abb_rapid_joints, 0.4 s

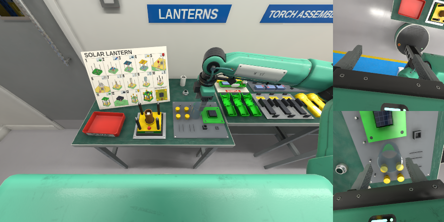R joints 95 44 -92 117 -86 90 -17, 499 -161 108, 0 0 -100, -100 -1 0, 72. L joints 20 144 7 88 146 -115 5, 307 466 566, 0 0 -100, 0 -100 0, 110. Torso joints 529. Base. Head 0 52. Camera 128 1 513, 62 0 -79, 0 -100 0
T_ROB_R: MoveAbsJ [95.4,43.6,-91.9,117.1,-85.8,89.7,-17.0], vmax, fine, tool0;
T_ROB_R: g_MoveTo 72.2;
T_ROB_L: MoveAbsJ [20.2,144.0,6.8,88.3,145.9,-115.4,5.0], vmax, fine, tool0;
T_ROB_L: g_MoveTo 110.0;
Set_torso [528.9];
Set_base [0.0,0.0,0.0];
Set_head [0.1,51.9];

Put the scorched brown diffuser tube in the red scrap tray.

T_ROB_R: MoveAbsJ [95.3,38.4,-91.2,105.5,-85.5,91.0,-53.3], vmax, fine, tool0;
T_ROB_R: g_MoveTo 40.9;
T_ROB_L: MoveAbsJ [20.2,144.0,6.8,88.4,145.8,-115.4,5.0], vmax, fine, tool0;
Set_base [0.0,0.1,0.0];
